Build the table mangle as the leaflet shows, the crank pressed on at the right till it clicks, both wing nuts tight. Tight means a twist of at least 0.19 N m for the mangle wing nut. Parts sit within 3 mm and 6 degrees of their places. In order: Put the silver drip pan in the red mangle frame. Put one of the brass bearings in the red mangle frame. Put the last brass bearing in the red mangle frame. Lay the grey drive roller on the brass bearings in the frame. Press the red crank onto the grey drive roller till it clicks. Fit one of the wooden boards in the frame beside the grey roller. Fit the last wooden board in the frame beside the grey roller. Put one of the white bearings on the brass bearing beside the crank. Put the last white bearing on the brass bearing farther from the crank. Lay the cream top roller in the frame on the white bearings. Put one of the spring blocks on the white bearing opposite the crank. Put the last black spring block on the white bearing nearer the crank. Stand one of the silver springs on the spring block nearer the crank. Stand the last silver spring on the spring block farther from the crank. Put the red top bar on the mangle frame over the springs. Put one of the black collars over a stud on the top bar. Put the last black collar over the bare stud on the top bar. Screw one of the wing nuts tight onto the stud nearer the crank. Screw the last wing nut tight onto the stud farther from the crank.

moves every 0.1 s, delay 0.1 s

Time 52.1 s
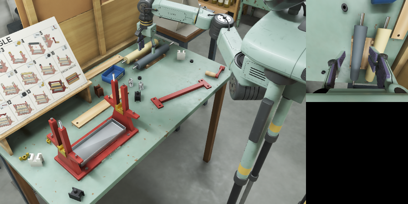C542 R497708583500600503419499558065e580658547

R516509522498506501500
R510505514499504500500
R504502507
R501501502
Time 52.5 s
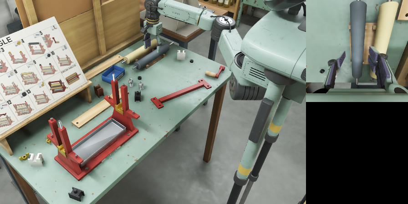C542 R502710590500600500423500563065e581660548

hold
hold
R499504500
R498509499500501501500
R498517499
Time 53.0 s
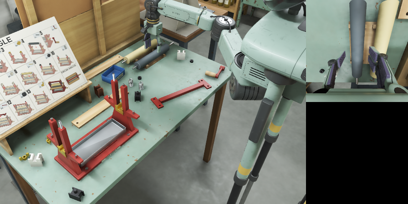C542 R502711590500600500423500563065e581661548

R499521499
R499522500
R500519500
R500514500
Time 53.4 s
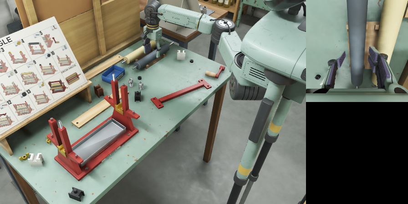C542 R501720590499600500423500564065e581665548

R500508500
R500503500
hold
R500500500500500500460
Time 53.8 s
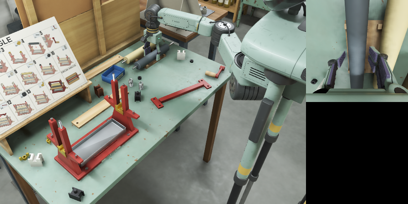C542 R501723590499600500423500564065e581666548

R500500500500500500460
R500500500500500500460
R500500500500500500460
R500500500500500500460
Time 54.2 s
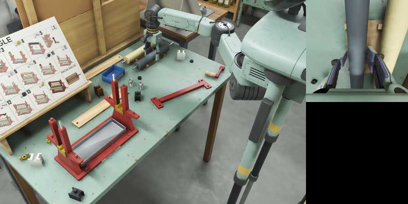C542 R501723590499600500423500564045e581666548

R500500500500500500490
R500500500500500500490
R500500500500500500490
hold
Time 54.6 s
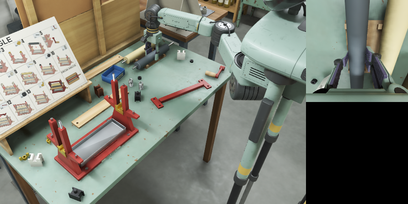C542 R501723590499600500423499564044e581666548

hold
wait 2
R500494500
R500487500
R500473499
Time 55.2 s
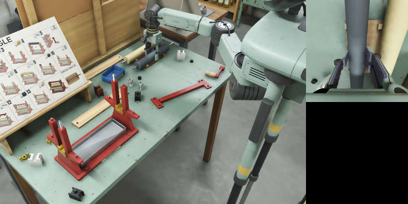C542 R501722590500600500423500564044e581665548

R500462497
R500459490
R501464481
R501471470
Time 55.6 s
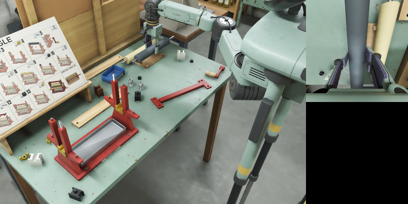C542 R501708587499600500423499564044e583658548

R501474461
R501475455
R501474452e513483497
R502473451e510478496
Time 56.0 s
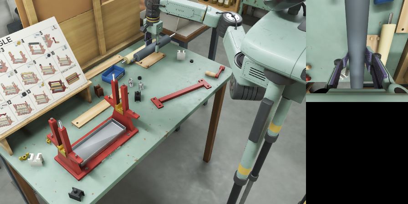C542 R502698570499600501423499564044e589652547

R502473452e509477495
R501473451
R501474451
R501474452
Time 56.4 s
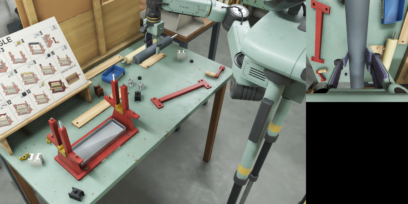C542 R503688550499600501423499564044e592644545

R501473451
R501474452
R500473451
R501474452
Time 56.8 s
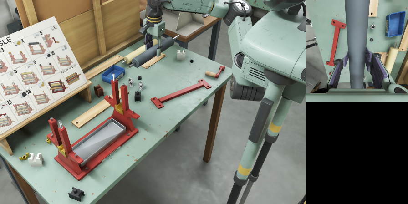C542 R504678529499600501423499564044e591637543

R501473451
R501473451e485486494
R500473451e482487494
R500475452
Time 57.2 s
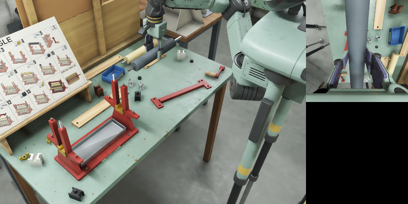C542 R505667509499600501423499564044e585630540

R500474452
R499475452
R497477452e475483487
R490482453e462495490
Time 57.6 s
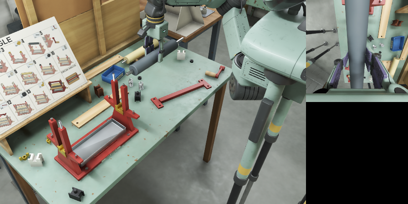C542 R505658489500600501423499564044e577621534

R483488454e454499489
R475495456e453497485
R471499458e449502482
R468502457e449503478
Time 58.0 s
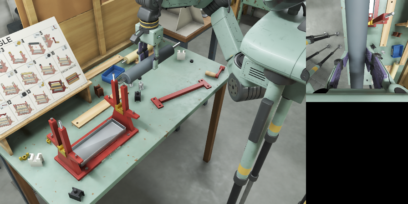C542 R498654470500600501423500564044e557621528

R467503458e451506476
R471502463e455509477
R476501469
R483501479
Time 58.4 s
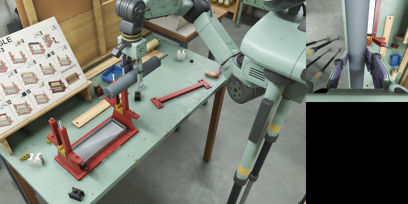C542 R485656452500600500423500564044e538623517

R489499487
R495498494
hold
hold
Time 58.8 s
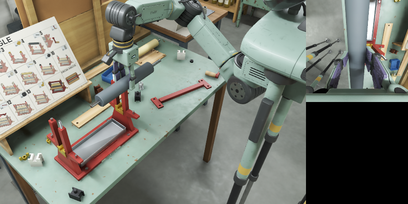C542 R481657447500600500423500564044e535623514

hold
hold
R495498499
R490498498
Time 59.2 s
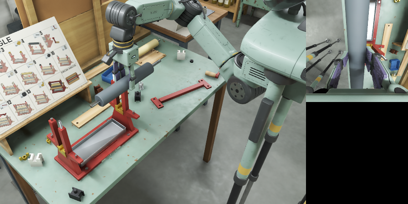C542 R480657447499600500423499564044e535623514

R481499495
R474499492
R469499491500500500500
R468499491
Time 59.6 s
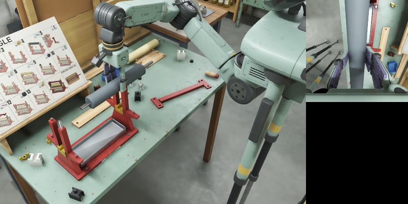C542 R470657444500600500423500564044e528624508

R467499491
R467500491
R469500491
R471501492
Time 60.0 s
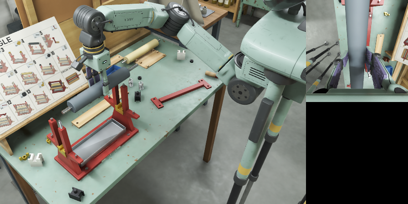C542 R456658440500600500423500564044e520625497

R478505494500500500500
R485510496
R493514498
R499517500
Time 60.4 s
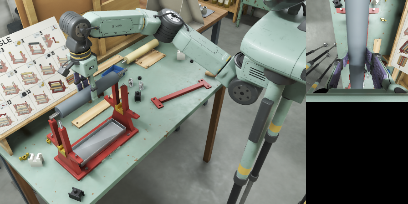C542 R449663438501600500423501564044e516628492

R501522500
R501526500
R500534500
R500540501
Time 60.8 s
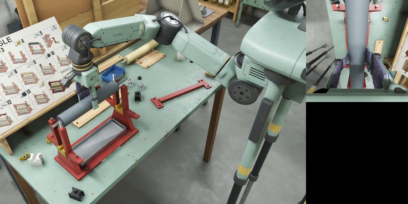C542 R449676438500600500423500564044e515634497

R501541500
R501539500
R501530500
R500521500
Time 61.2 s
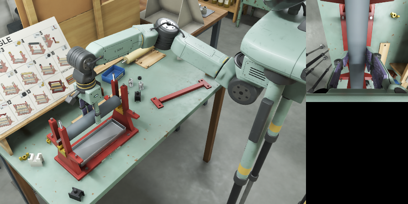C542 R449693438500600500423500564044e514641500

R501514500
R501511500
R500509500
R500509500
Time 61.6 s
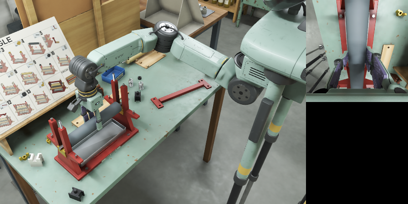C542 R449699438500600500423500564044e514644501

R501507500
R501504500
hold
hold
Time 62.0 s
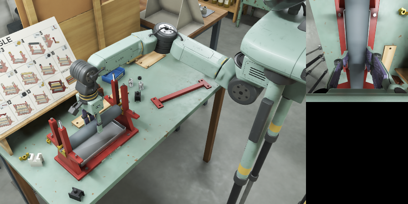C542 R449702438500600500423500564044e514645502

R500500500500500500511
hold
hold
R500501500
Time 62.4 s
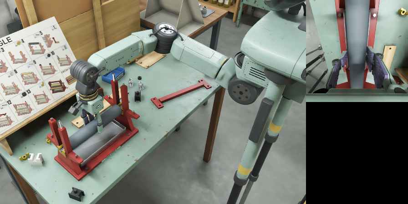C542 R449702438500600500423500564055e514645502

hold
hold
hold
R500495500500500500540
R500489500500500500540
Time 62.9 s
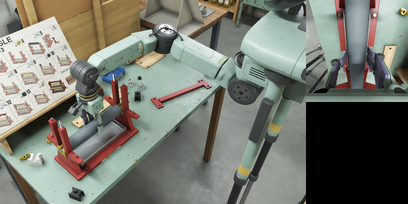C542 R449702438500600500423500564056e514645502

R500479500500500500540
R500471500500500500540
R500462500500500500540
R501456500500500500540
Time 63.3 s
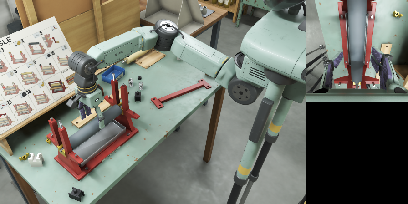C542 R449690438500600500423500564087e515640500

R505456501500501500534
R510459502500502500500
R520465506501504500500
R531470510500506500500
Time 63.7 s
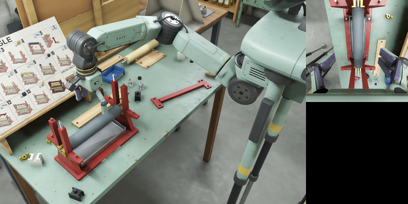C542 R454672439500600500425500566120e518631500

R540476513500508499500
R546479515500509499500
R549481515500510499500
R550481515500510499500
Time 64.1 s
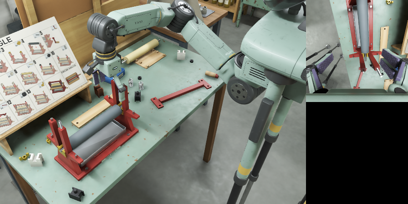C542 R473663446499600500434499575120e531624511

R549482515500510499500e528498524
R549483516500510499500e525506525
R546489520500510499500e528506525
R543496523500510498500
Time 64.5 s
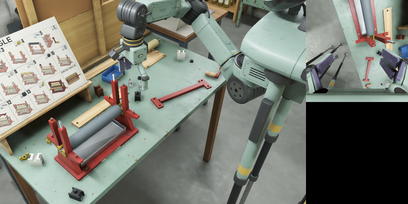C542 R493656453499600500446499584120e544624522

R540506528500510498500
R537515533500510499500
R535521537500510499500e550512527
R534523538500510499500e552515525
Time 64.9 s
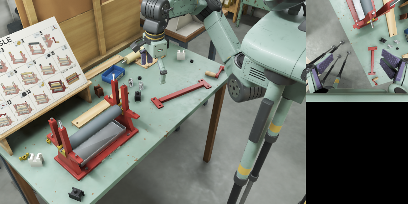C542 R509661467499600500459499591120e562628534

R534524538500510499500e552520523
R534524538500510499500
R534524538500511499500e557521514
R534524538500511499500e566511505
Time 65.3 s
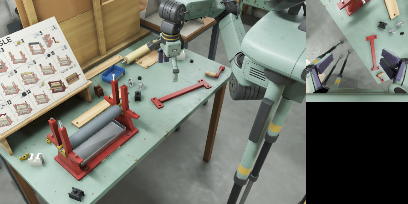C542 R523671483499600500473500596120e585637543

R533524538500510499500e569507498
R533524538500510499500e569506492
R533523537500510500500e565509487
R534523538501510500500e565507481
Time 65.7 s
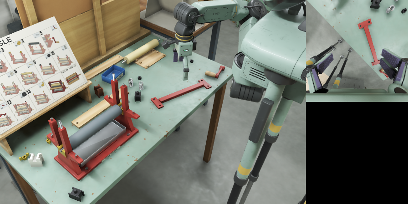C542 R536681499500600500488500599120e614640541

R533522537501510500500e559507477
R533523537501510499500e553513478
R533523537500510499500e545519479
R533523537500510500500e544509472
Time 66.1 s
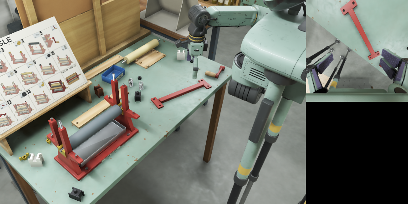C542 R550691515500600499503501600120e638647532

R533523538501511500500e540506470
R533522537501511500500e533513474
R533523538501510500500
R533523539501510500500
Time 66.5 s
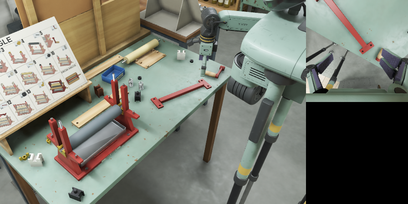C542 R564701531499600499518501598120e653652520

R533523538501510499500
R533523538501510499500
R532523538501510499500
R532523537501510500500
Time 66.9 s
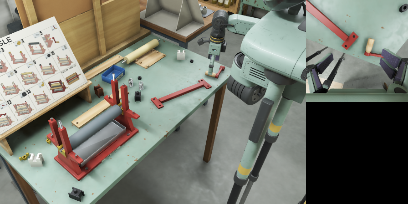C542 R578711547500600499532501595120e661659513

R529520534501510500500
R524517528501508500500
R517512521501506499500
R510508514
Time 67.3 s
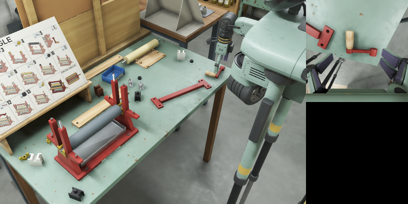C542 R589718560500600499543501590120e664663510

R504503507
R501501502501501500500
hold
hold
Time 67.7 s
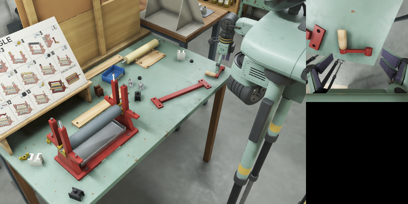C542 R590719561500600500545500589120e664664509

R497505500
R495511500500501500500
R495518500
R497521501500501500500
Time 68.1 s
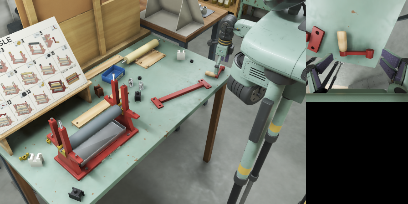C542 R588724561500600500546500589120e663666511

R499518501
R499511500
R499505500
hold
